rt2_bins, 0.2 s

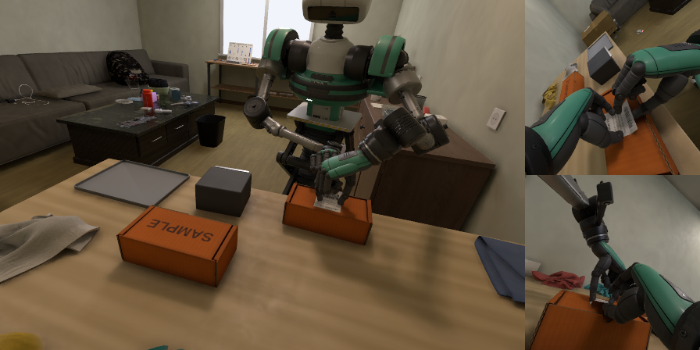R 534 210 94, 82 33 -46, 52 -12 84, 13, tips 14 25 124, 15 61 126, 6 44 74, -10 41 65, -22 40 58. L 572 219 80, 1 0 -100, -31 95 -1, 21, tips 14 -21 126, 15 -69 126, 6 -43 74, -10 -40 66, -21 -39 59. Base. Camera 1135 327 412, -78 -41 -46, -50 86 8

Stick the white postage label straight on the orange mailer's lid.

0 128 128 129 128 128 128 224 128 128 128 128 128 128 128 128 128 128 127 129 129 127 129 127 128 123 129 130 128 240 128 126 128 128 129 128 128 128 128 128 128 128 128 128 128 128 128 128
